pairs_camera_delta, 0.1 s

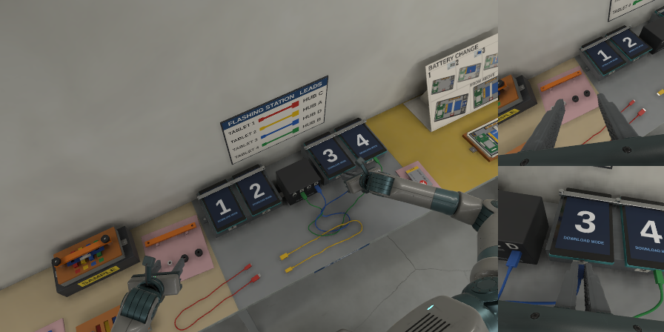R 386 40 1470, -18 -8 98, 90 -41 14, 11. L -237 294 1116, 6 -12 99, 99 -10 -7, 60. Base. Camera 2179, -11 -53 -84

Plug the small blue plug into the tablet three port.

R: position x=-3 y=-6 z=+4 rotation rx=-0.1 ry=+0.1 rz=-0.1 grip=-11 | L: position x=+0 y=+0 z=+0 | base forward=+0 left=+0 turn_left=+0.0
